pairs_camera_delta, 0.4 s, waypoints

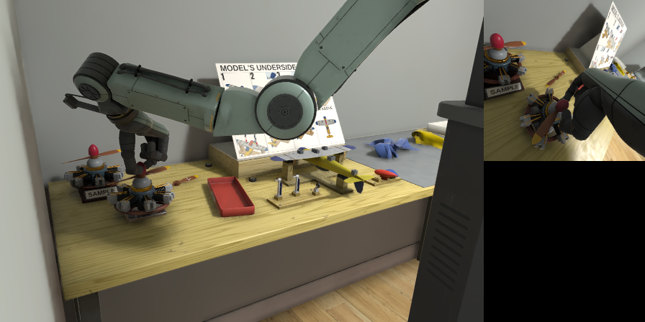R -230 26 849, -4 94 33, 45 -28 85, 7, tips 15 38 128, 25 73 130, 8 54 76, -13 51 68. Camera 1196, 2 -95 -31

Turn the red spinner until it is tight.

position x=-1 y=+1 z=+1 rotation rx=+0.0 ry=+0.1 rz=-0.1 grip=-1 thumb thumb_x=+1 thumb_y=-1 thumb_z=+0 index index_x=+0 index_y=+1 index_z=+0 middle middle_x=+0 middle_y=+0 middle_z=+0 ring ring_x=+0 ring_y=-1 ring_z=+0
